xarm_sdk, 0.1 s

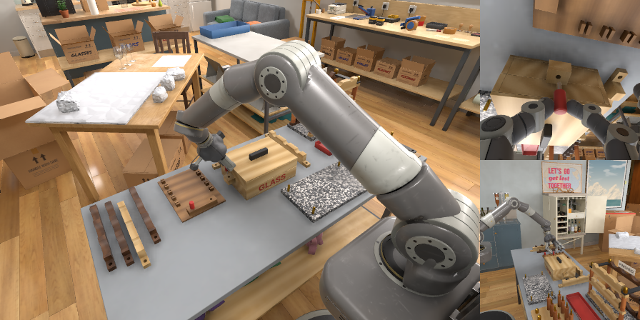R 708 65 136, 11 -47 -88, 99 16 4, 14, tips 0 -19 176, 30 101 173, 0 18 178, -30 108 170. Base. Camera -1 450 784, 66 -42 -62, -55 -83 -3
arm.set_servo_cartesian([708.3, 65.1, 135.9, 177.3, 28.8, 97.9])
arm.set_gripper_position(76)
arm.move_thumb(0.0, -19.1, 175.7)
arm.move_index(30.3, 101.4, 173.1)
arm.move_middle(0.0, 17.8, 177.8)
arm.move_ring(-30.3, 108.2, 170.0)
base.move(0.0, 0.0, 0.0)

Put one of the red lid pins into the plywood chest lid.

arm.set_servo_cartesian([709.1, 63.1, 135.4, 177.3, 28.8, 98.2])
arm.set_gripper_position(0)
arm.move_thumb(0.0, -14.8, 174.4)
arm.move_index(30.3, 101.0, 173.3)
arm.move_middle(0.0, 11.3, 175.4)
arm.move_ring(-30.3, 107.3, 170.6)
